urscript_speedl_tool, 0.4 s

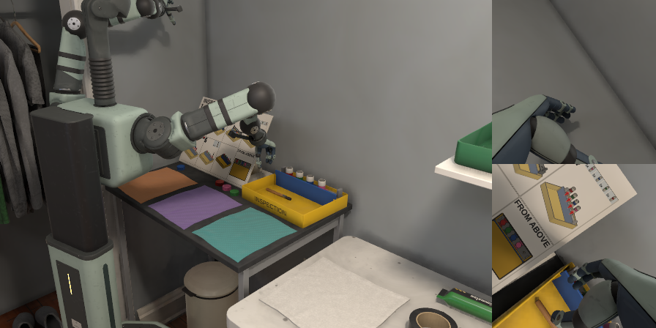R 68 635 1566, 1 100 2, 63 -2 78, 42, tips 12 12 104, 20 67 105, 5 67 105, -8 34 55. L -283 127 1844, 26 58 77, 19 75 -63, 80, tips 12 7 104, 18 -85 106, 3 -86 105, -11 -86 102. Base. Camera 757, 0 38 93, 100 0 0

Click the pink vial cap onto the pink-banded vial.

speedl(in_tool([0.111, -0.106, 0.021, -0.02, -0.03, 0.01]), a=5) # right
rq_move(115) # right
set_thumb([0.000, 0.000, 0.000]) # right
set_index([0.000, 0.000, 0.000]) # right
set_middle([0.000, 0.000, 0.000]) # right
set_ring([0.000, 0.000, 0.000]) # right
speedl(in_tool([0.000, 0.000, 0.001, 0.00, 0.00, 0.00]), a=5) # left
rq_move(3) # left
set_thumb([0.000, 0.000, 0.000]) # left
set_index([0.000, 0.000, 0.000]) # left
set_middle([0.000, 0.000, 0.000]) # left
set_ring([0.000, 0.000, 0.000]) # left
set_base([0.000, 0.000, 0.000])
